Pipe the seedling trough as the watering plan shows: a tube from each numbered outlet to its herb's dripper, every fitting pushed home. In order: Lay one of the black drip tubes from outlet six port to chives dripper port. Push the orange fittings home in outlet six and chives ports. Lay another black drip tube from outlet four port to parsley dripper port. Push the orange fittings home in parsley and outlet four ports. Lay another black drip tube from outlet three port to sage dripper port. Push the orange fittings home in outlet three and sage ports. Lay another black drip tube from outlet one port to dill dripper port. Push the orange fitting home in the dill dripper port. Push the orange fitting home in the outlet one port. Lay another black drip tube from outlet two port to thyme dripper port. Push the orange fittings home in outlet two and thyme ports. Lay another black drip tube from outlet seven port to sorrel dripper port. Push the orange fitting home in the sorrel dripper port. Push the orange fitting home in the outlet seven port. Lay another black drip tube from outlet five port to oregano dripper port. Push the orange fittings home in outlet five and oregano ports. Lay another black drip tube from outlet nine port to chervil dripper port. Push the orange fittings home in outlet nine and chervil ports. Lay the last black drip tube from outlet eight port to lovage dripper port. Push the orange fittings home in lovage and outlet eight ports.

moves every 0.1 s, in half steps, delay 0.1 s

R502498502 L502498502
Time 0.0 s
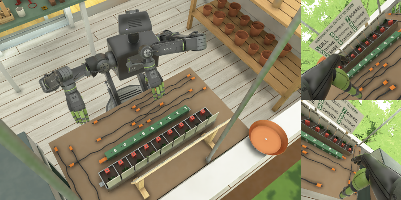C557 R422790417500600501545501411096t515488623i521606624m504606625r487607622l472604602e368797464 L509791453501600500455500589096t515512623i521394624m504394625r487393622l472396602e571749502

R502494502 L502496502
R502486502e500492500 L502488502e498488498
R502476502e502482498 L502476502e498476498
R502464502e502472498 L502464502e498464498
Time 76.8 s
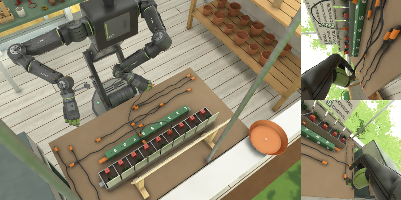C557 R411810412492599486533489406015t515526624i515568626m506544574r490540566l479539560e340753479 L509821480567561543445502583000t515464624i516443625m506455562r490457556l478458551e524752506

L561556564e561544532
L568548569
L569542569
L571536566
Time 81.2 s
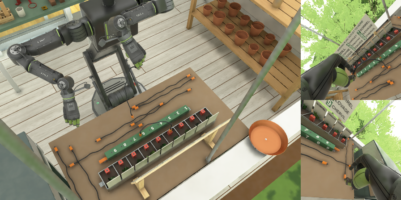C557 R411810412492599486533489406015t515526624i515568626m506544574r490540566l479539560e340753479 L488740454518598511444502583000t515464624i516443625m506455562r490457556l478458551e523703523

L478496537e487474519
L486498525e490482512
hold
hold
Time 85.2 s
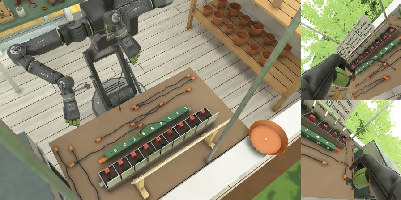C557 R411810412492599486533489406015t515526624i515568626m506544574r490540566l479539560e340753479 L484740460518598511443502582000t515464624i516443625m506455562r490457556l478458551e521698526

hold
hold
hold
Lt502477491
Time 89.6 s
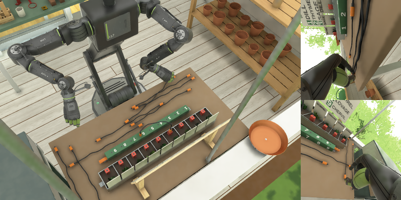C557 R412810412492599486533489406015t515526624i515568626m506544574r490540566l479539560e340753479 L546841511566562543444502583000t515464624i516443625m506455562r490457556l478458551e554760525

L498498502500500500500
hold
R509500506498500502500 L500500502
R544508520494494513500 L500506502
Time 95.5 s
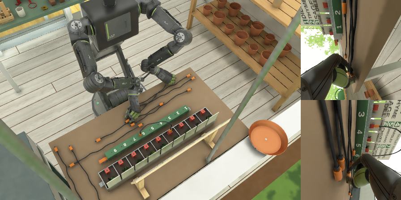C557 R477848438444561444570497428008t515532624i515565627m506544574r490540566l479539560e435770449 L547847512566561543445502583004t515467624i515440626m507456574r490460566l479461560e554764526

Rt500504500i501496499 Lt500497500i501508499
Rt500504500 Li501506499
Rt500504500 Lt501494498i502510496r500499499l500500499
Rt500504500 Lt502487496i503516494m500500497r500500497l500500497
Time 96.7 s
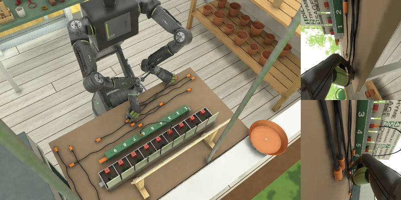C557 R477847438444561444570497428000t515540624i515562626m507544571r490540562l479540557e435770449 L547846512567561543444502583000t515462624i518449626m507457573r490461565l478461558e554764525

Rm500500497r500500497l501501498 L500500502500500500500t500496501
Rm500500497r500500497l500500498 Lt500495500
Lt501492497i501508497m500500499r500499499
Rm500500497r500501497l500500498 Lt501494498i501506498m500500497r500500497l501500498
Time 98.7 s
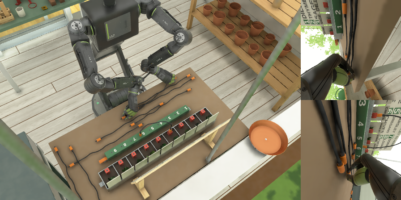C557 R471847443435562456556498417003t515536624i515564626m507545563r490543556l478541551e435774450 L547846512567561543444502583005t515468624i515439625m506456573r490459562l478460557e554764526

Rt500489500i500507499m500499506r500498506l500499503 Lt500506500m500500501r500500502l500500502
Rt500492500i500502499m500499504r500499504l500499503 Lm500500501r500500502
Rt500497500i500498500m499499508r500497504l501497503 Lr500500502
Rr500498504l501498503 Ll501501501
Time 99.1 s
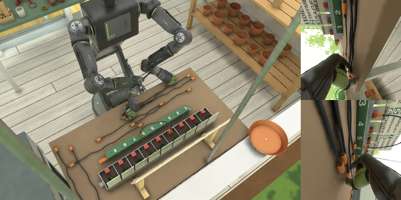C557 R471847443435562456556498417015t515526624i515569625m507544569r490541561l478540555e435774450 L547846512567561543444502583014t515474624i515433625m506456574r490459565l478460559e554764526

Rl501499503
Rm500500502
Rr500500502l500500502
Rm500500501 Lr500500501
Rr500501501l500500501
Rr500501501l500501501
hold
R500482500 L500484500
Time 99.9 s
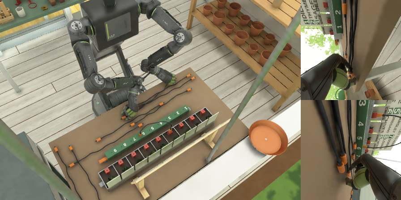C557 R471847443435562456556498417015t515526624i515568626m506543574r490540565l479539559e435774450 L547846512567561543444502583014t515474624i515433625m506456574r490459566l479461560e554764526

R500462502 L500464500
R498452502e498468490 L498454502
R498450502 L498452502
R498464500 L500466500
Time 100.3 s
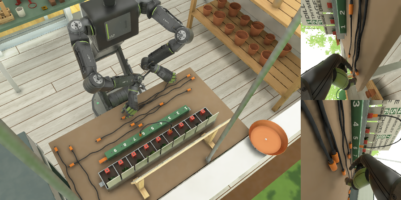C557 R471841443435562455556498417015t515526624i515568626m506544574r490540566l479539560e435770449 L547840512567561543445502583014t515474624i515433625m506456574r490459566l479461560e555760526

R498484500 L500486500
hold
hold
R500514498 L499508504500514500500
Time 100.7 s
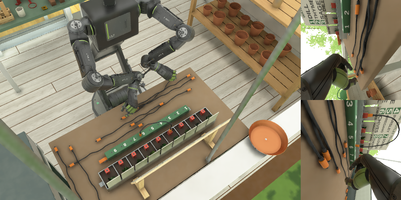C557 R471837443435562455556498417015t515526624i515568626m506544574r490540566l479539560e434767448 L547836512567561543444502583014t515474624i515433625m506456574r490459566l479461560e556757527

R501530496500502500500 L497516507500526502500
R501534496 L498520509500530502500e495500497
R499530496 L499518508500530500500
R499522496 L499518504498526502500e508508509
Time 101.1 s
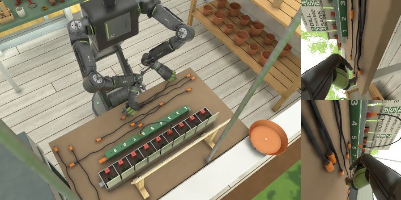C557 R472843442434562456555499416015t515526624i515568626m506544574r490540566l479539560e435771450 L548840512573561530461502592014t515474624i515433625m506456574r490459566l479461560e556757526

R498514498 L499518504498520502500e518522523
R498510500 L501514504500512500500e513520518
R500508502 L501512504e504518509
R498510502 L498514502
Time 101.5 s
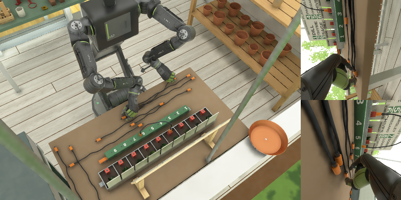C557 R472846441435562456555499416015t515526624i515568626m506544574r490540566l479539560e435773450 L548843512576562521472502596014t515474624i515433625m506456574r490459566l479461560e558760529

R498508500 L498512500
R498506500 L498506500
hold
hold
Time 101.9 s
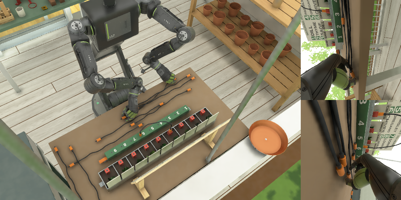C557 R472848441435562456555498416015t514526624i515568626m506544574r490540566l479539560e435774450 L548846512576562521473502596014t515474624i515433625m506456574r490459566l479461560e558763530

L500500502
L500502502e508508511
Rt501500500i499499499 Le506512511
L498500500
hold
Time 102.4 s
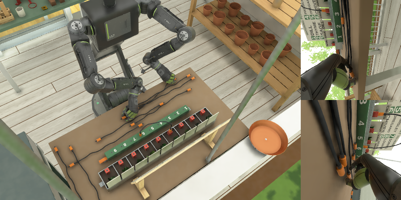C557 R472848441435562456555499416014t514526624i515568626m506544574r490540566l479539560e435774450 L548847512576562521472502596014t515474624i515433625m506456574r490459566l479461560e559764531

Rt502500500
Ri500501500
R500498500 L500498500t501500500
R500498498 L500500498t502500500e506506509
Rt502500500 Le508506511
hold
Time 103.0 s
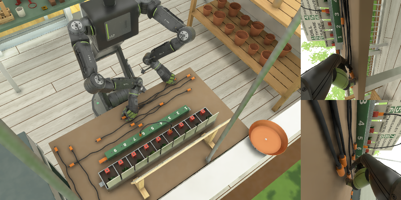C557 R472848441435562456555499416015t515526624i515567625m506544574r490540566l479539560e435774450 L548847512576562521473502596014t514474624i515433625m506456574r490459566l479461560e559765532

Li500499500
Rt502500501
L500498500498498500500t503499501
L502494500497488505500i500499501e516504519
L504490497494480511500e525512538
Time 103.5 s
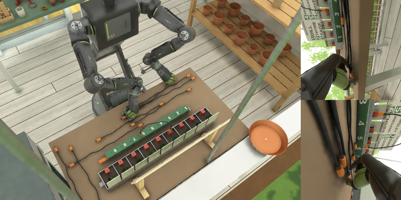C557 R472848441435562456555499416015t515526625i515567625m506544574r490540566l479539560e435774450 L548847512576562521472502596015t514475624i515433625m506456575r490459566l479461560e560765533

Rt503500500 L506492497493476516500
L506492499491474516500t501499499
L504492497490474514500t500500499i500501499
L504494497492474514500t499500499
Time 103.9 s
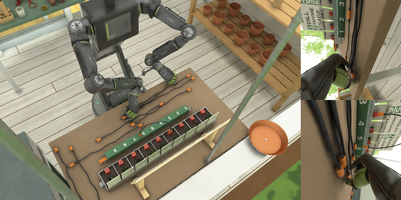C557 R472848441435562456555499416014t515526625i515567625m506544574r490540566l479539560e435774450 L549846512564571530455503589014t517473625i515432626m506456574r490459566l479461560e565766540

L506494499492474514500
L504494499492478514500
Rt503500499 L502496500496486509500
hold
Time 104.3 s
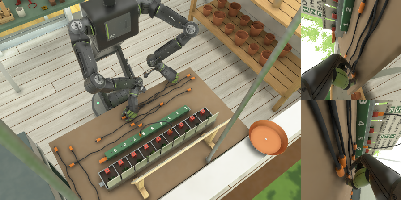C557 R472848441435562456555499416015t515526625i515567625m506544574r490540566l479539560e435774450 L549845511548580536438502579013t516473624i515433625m506456575r490459566l479461560e568766545

L498498500
Rt503501500
Rt502504500i500497500 Lt499496500i500503500
Rt500503500 L496500501
R498498500t500504500i500496500 L494500501i500504500
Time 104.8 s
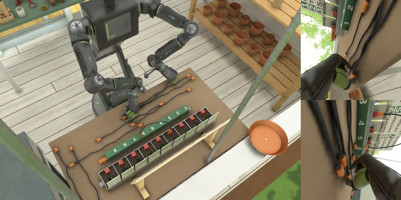C557 R472848441435562456555499416013t515527624i515566625m506544574r490540566l479539560e435774450 L549845511548580537437501578011t515472624i515434625m506456574r490459566l479461560e568767545

Rt500504500i500496500 L494500501t500497500i500504500
R498496500 L496498503t500497500i500504500
Rt500503500i500496500 Lt500497500i500504500
Rt500503500i500496500 Lt500497500i501504500
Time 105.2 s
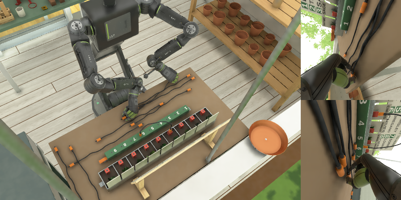C557 R472848441435562456555499416007t515531624i515562625m506544574r490540566l479539560e435774450 L549846511548580537437501578005t515468624i515439625m506456574r490459566l479461560e567767545

Rt500503500i500496500 Lt500496500i501504500
Rt500503500i500496500 Lt500497499i500503499
Rt501500500i500499500 Lt501491497i501509497m500500497r500500498l500500498
Rt501507498i501493497m500500499r500500499l500500499 Lt502484494i503516493r500500497
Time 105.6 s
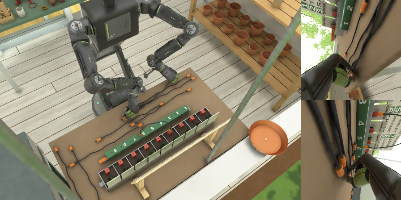C557 R472848441435562456555499416004t515533624i516559626m506544574r490540566l479539560e435774450 L549846511548580537437501578003t515466624i516441625m506456574r490459566l479461560e567767545

Rt502514496i503486495m500500497r500500497l501500497 Lt502483494i503517493m500500497l501500497
Rt502518494i503483493 L498498500t502483494i503517493m500500497r500500497
Rm500500497r500500497 Lm500500497r500500497l501499497
R498500500t502518494i503483494m500500497r500500497l501500498 Lm500500497
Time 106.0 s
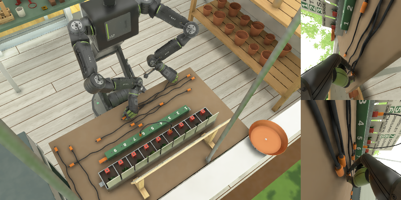C557 R472848441435562456555499416002t515534624i517557625m506544572r490540564l479539557e435774450 L549846511548580537437502578001t515465624i516442625m507456571r490460563l479461557e567767545

Rm500500497l500500498 Lm500500497r500500497l500500498
Rm500500497r500500497l500500498 Lm500500497l500500498
R498502502500500500500i501483493m500500497r500500497l500500498 Lm500500497r500500497l500500498
hold
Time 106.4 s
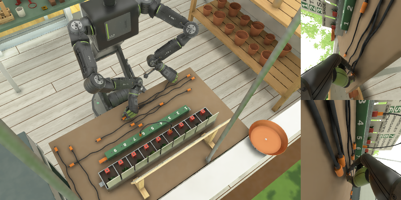C557 R472847441435561456555498416001t515535624i519557626m506544568r490540561l479539555e435774450 L549845511548580537437502578001t515465624i516442625m507456567r491460560l479460554e567767545

R499496504505500493500t504525489i502476488m500500497r500501498l500501498 L498492498495500505500t503475490i504524489m500500497r499499498l500499498
R501480506513500481500t505527488i504474487m500500497 L495478497487500517500t503473489i504526488e520476529
R505470507517500472500t506529487i505472486r499501498e459468477 L491470496482500524500t504473488m500499498e526468540
R508472511521500468500m500501498r499501498l500501499e453470478 L488474492480500524500t503476490i504523489r500499499l500499499e522476543
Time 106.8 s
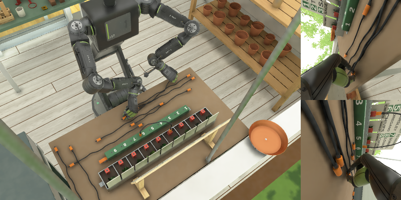C557 R472847442439567459554498416000t514535624i517557625m506544565r491541558l479540553e432773449 L548844511543584533437501578001t515465624i516442625m507456564r490459557l479459552e569765547

R508478513521500468500 L488480490478500524500t503484495i502516494m500499499e521484547
R510480512521500468500t504525490i505476489r500501499l500501499 L488482490478500524500t502489497i501512496r500499499e519488549
R508482509521500468500t501517494i503483493r500501499l500501499 L488482488480500524500t502489496r500499499e517486546
R507480505521500468500t500513496i502488496r500502499 L488484488480500526500t502488496
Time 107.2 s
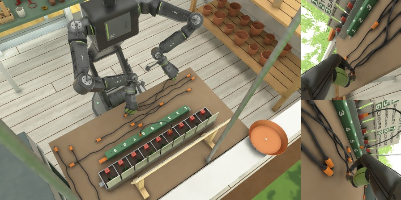C557 R475842444457585471554498416001t517535624i516557625m506545563r490542556l478541551e422768445 L545840508526595519437502578002t515465624i517442625m507455563r490458556l478459551e574761557

R505470495523500467500 L485480476480496524500r500499499
R507452480523498469500 L482472457477490520500
R506434464521496470500i502486495 L477466439475486521500
R504424455521496468500 L475464427475484521500
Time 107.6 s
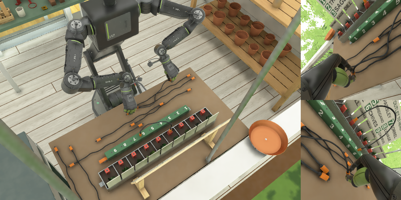C557 R478834443482598488554499416002t517535624i516558626m506545563r490543555l478542551e402761443 L541835500506600502433503574002t515465624i516442625m507455562r490457556l478458551e576759563

R503420449523496467500t500516494i503483493e418458507 L474462423475484519500e492502467
R502420447523496469500t499513496i502486495e426460509 L474462423475484517500e489498459
R502420447523498469500t499515495i502485494e439472513 L476462425475484519500
R504422444523498469500t499513495i502487495e448478514 L476464425475482519500
